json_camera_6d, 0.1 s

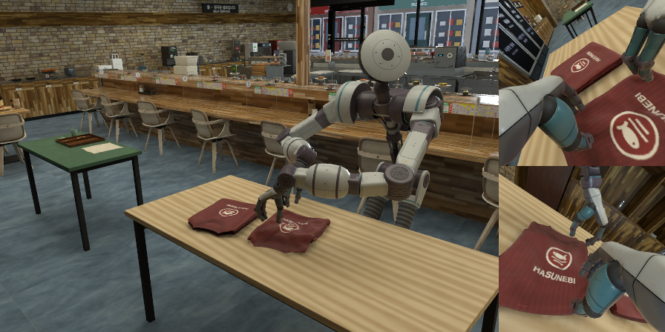R 213 179 2102, -3 97 23, -74 13 -66, 52, tips 22 23 153, 30 97 154, 6 95 154. L 101 239 1934, 8 95 29, 82 10 -57, 54, tips 22 -22 154, 29 -96 155, 6 -96 154. Base. Camera 909, -4 -95 -30
{"right": {"position": [0.213, 0.179, 2.102], "rotation": [0.677, 0.191, -0.711, -0.736, 0.133, -0.664], "gripper": 0.052, "thumb": [0.022, 0.023, 0.153], "index": [0.030, 0.097, 0.154], "middle": [0.006, 0.095, 0.154]}, "left": {"position": [0.101, 0.239, 1.934], "rotation": [0.569, -0.280, 0.773, 0.818, 0.100, -0.566], "gripper": 0.054, "thumb": [0.022, -0.022, 0.154], "index": [0.029, -0.096, 0.155], "middle": [0.006, -0.096, 0.154]}, "base": [0.000, 0.000, 0.000]}

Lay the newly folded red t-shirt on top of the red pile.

{"right": {"position": [0.205, 0.175, 2.113], "rotation": [0.732, 0.168, -0.660, -0.680, 0.126, -0.722], "gripper": 0.039, "thumb": [0.022, 0.028, 0.153], "index": [0.030, 0.090, 0.154], "middle": [0.006, 0.088, 0.154]}, "left": {"position": [0.085, 0.236, 1.945], "rotation": [0.553, -0.283, 0.784, 0.827, 0.078, -0.556], "gripper": 0.048, "thumb": [0.022, -0.024, 0.153], "index": [0.029, -0.093, 0.155], "middle": [0.006, -0.094, 0.154]}, "base": [0.000, 0.000, 0.000]}
